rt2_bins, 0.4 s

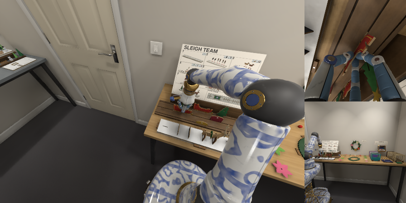R 497 110 44, 0 0 -100, 100 -5 0, 4, tips 0 -12 147, 8 5 146, -7 4 147. Base. Head 16 48. Camera 16 173 605, 65 19 -74, 28 -96 0

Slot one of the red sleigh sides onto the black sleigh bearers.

0 118 126 154 129 129 128 254 128 132 126 123 125 125 133 125 125 128 128 128 128 128
